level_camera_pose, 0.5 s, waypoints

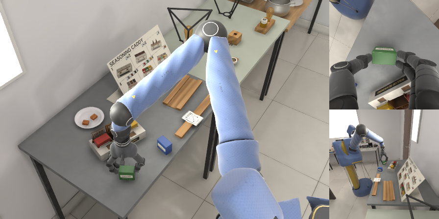R -160 1265 866, 0 100 0, -100 0 6, 62, tips 0 -43 176, 15 42 178, -15 42 178. Base. Camera 1333, 0 72 69, 100 0 0
R460816467500600500400500506062t500500500i500500500m500500500 B500500500

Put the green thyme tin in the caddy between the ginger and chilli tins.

R456799484500600500402500480047t500514497i500488498m500488498
